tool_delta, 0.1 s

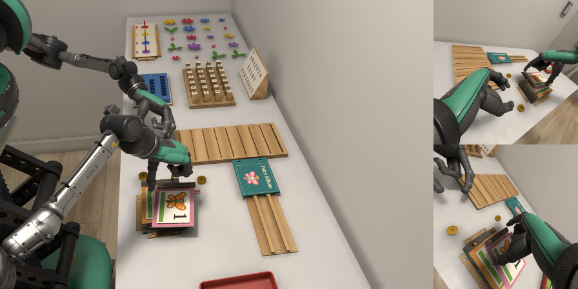R -95 640 678, 0 100 0, 83 0 56, 60, tips 15 -4 125, 15 98 126, 6 44 75, -10 40 66, -21 39 59. L -156 638 839, -3 57 -82, -100 -1 3, 33, tips 15 -23 124, 24 -71 126, 7 -71 125, -10 -41 66, -22 -39 60. Base. Camera 719, 1 62 78, 100 -2 0

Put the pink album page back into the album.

R481512500500501468501i500500500m500500499r500500500l500501500 L500500500500500500501t500500500i500500500m500500500r500500499l500500500 B500500500
